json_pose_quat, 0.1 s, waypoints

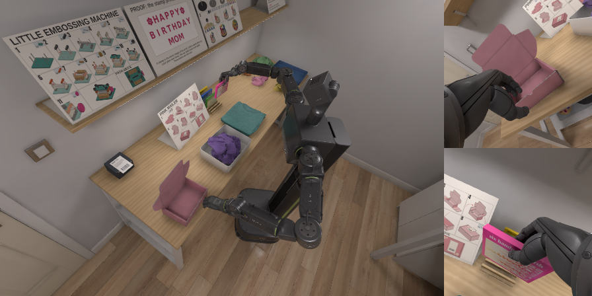R 507 -588 270, 24 26 -94, 86 -50 8, 9, tips 13 26 104, 17 47 106, 3 48 105, -11 47 102, -23 46 92. L 491 325 152, 19 -9 -98, -89 41 -21, 30, tips 12 -18 104, 18 -61 105, 3 -61 105, -11 -61 102, -23 -63 92. Base. Camera 528 777 1169, -5 -64 -77, -99 -6 12
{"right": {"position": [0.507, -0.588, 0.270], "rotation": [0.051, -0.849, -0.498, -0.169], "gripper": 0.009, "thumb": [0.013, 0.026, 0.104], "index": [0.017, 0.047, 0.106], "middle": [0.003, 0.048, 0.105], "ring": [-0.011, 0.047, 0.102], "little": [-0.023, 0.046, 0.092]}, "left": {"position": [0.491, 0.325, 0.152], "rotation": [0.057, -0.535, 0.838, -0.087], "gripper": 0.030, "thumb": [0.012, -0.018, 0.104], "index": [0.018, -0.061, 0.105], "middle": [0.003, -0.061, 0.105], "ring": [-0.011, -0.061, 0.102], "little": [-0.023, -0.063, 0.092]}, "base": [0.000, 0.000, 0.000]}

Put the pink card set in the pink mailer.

{"right": {"position": [0.480, -0.561, 0.279], "rotation": [0.031, -0.840, -0.508, -0.185], "gripper": 0.000, "thumb": [0.013, 0.040, 0.099], "index": [0.017, 0.038, 0.102], "middle": [0.003, 0.045, 0.104], "ring": [-0.010, 0.045, 0.102], "little": [-0.023, 0.045, 0.092]}, "left": {"position": [0.491, 0.326, 0.152], "rotation": [0.059, -0.535, 0.838, -0.087], "gripper": 0.031, "middle": [0.003, -0.060, 0.106]}, "base": [0.000, -0.001, 0.001]}
